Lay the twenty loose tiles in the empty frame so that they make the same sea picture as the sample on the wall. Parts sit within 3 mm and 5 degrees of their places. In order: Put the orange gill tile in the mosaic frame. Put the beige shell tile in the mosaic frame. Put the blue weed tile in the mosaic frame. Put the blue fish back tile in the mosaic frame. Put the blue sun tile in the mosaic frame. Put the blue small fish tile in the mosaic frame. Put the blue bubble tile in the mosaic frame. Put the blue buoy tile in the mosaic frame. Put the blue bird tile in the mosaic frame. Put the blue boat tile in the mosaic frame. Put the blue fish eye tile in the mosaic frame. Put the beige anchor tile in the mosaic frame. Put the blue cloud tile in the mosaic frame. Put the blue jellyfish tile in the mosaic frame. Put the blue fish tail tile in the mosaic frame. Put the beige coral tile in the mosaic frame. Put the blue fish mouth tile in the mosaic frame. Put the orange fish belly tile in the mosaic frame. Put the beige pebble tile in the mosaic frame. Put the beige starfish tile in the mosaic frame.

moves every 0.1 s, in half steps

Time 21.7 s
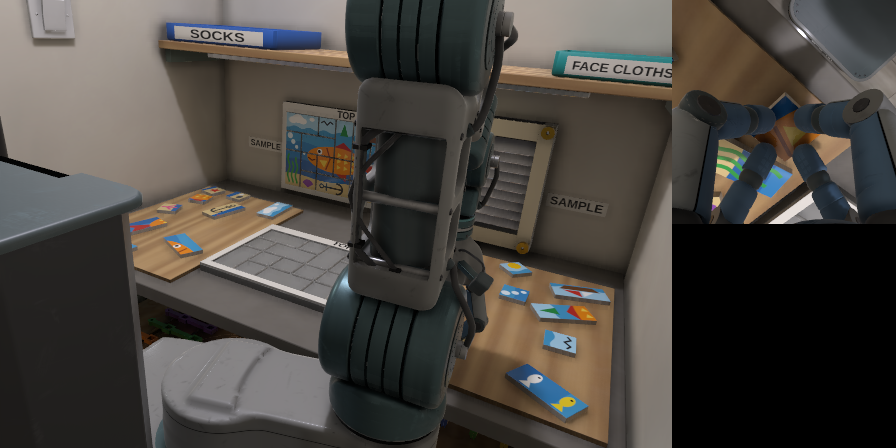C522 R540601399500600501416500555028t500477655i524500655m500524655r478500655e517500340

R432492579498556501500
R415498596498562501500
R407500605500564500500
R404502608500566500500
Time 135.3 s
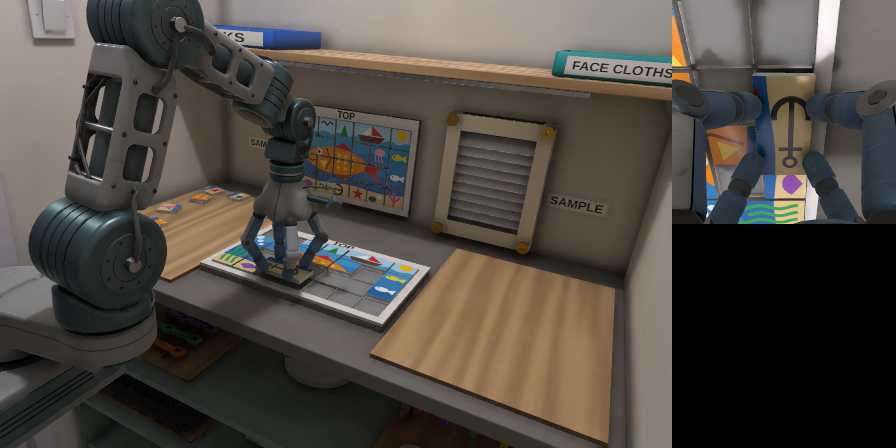C522 R482603449500600500404500471055t500462656i537500656m500536656r462500656e447504396

hold
R500504500499498498500
R500510500
R498512501500498500500
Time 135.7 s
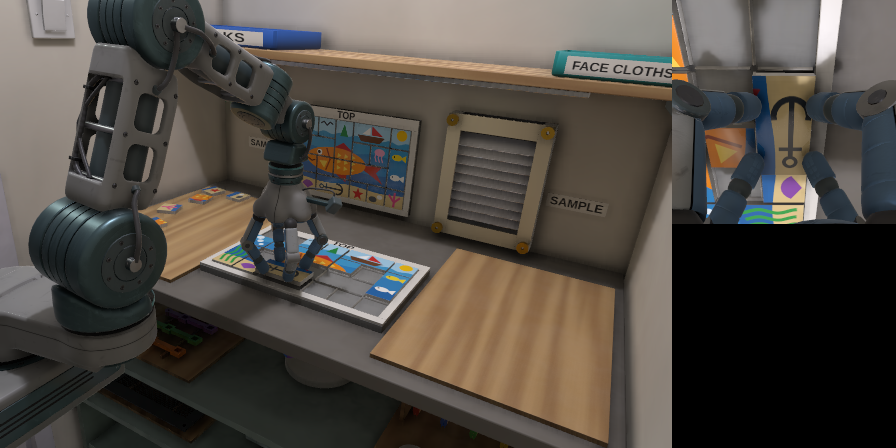C522 R482604449500600500405500470055t500462656i537500656m500536656r462500656e447504396

R498512501m500479492r521500493
R500510500t500508497i486500495m500486495r515500495
Rt500499500i499500499m500499499r502500499
Rt500492501i508500501m500509501r493500501
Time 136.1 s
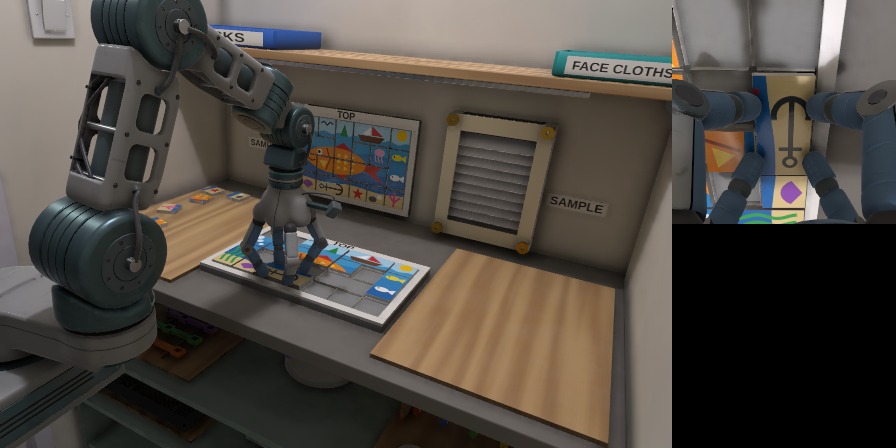C522 R482606449500600500405500469056t500462656i537500656m500537656r462500656e448504397

R500496500t500491501i510500501m500511501r491500501
Rt500491502i511500502m500511502
Rt500496501i505500501m500505501r495500501
Rt500499500
hold
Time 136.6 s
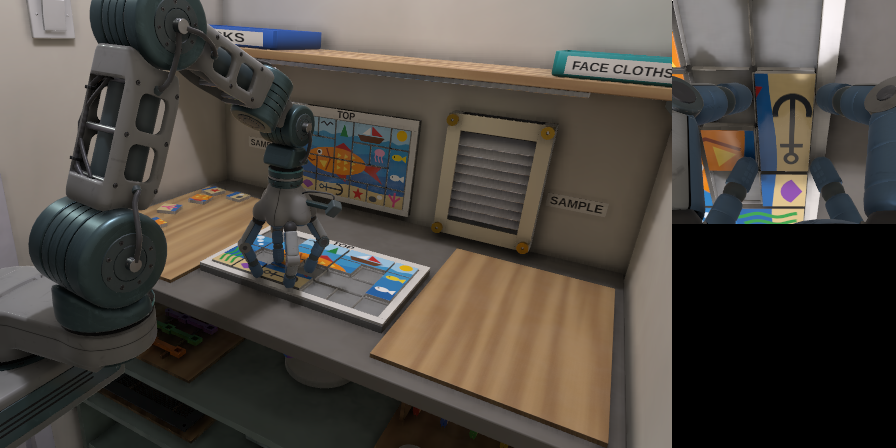C522 R482605449500600500405500469075t500453657i547500658m500547658r453500658e448504397

hold
R500496500t500495500i504500500m500505500r496500500
R500492500
R497488502i504500500r496500500
R489486509
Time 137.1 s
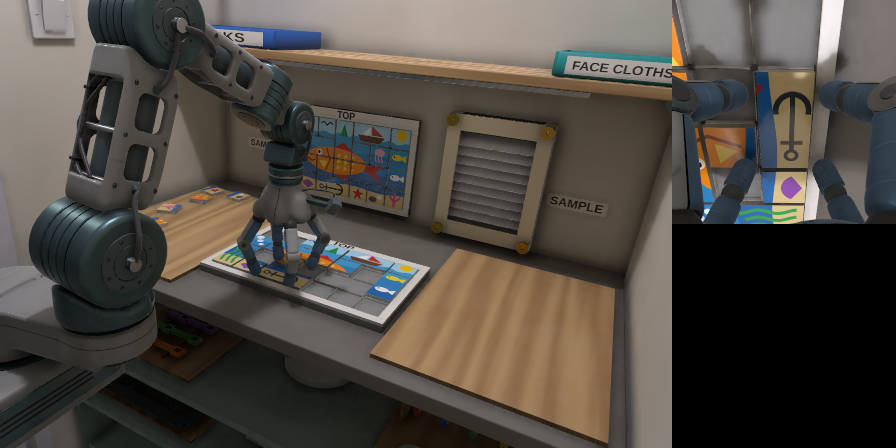C522 R482604450500600500405500469083t500449657i550500658m500551658r450500658e447504396

R470486523
R451488541
R428494564500498500500
R410496583
